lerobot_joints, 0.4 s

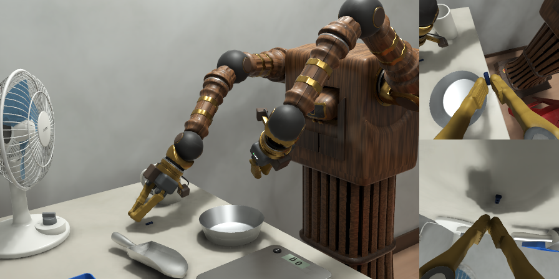R joints 105 -18 14 51 108 29 85, 712 -34 33, 69 -10 -71, 14 99 0, 0. L joints 133 6 -4 87 41 -73 60, 479 157 147, -22 -68 -70, -97 10 22, 6. Torso joints 242. Camera 1210 1068 567, -52 -80 -28, -83 56 -4
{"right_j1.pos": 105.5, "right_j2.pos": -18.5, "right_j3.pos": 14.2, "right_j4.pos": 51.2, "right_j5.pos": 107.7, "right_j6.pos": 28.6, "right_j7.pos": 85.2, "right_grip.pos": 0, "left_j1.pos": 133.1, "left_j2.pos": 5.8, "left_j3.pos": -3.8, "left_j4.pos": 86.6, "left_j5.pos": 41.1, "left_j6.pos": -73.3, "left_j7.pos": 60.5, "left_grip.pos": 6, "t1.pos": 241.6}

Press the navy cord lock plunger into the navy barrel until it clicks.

{"right_j1.pos": 108.8, "right_j2.pos": -18.5, "right_j3.pos": 12.6, "right_j4.pos": 58.8, "right_j5.pos": 101.4, "right_j6.pos": 25.8, "right_j7.pos": 94.6, "right_grip.pos": 0, "left_j1.pos": 133.1, "left_j2.pos": 5.8, "left_j3.pos": -3.8, "left_j4.pos": 86.6, "left_j5.pos": 41.1, "left_j6.pos": -73.4, "left_j7.pos": 60.5, "left_grip.pos": 0, "t1.pos": 241.5}
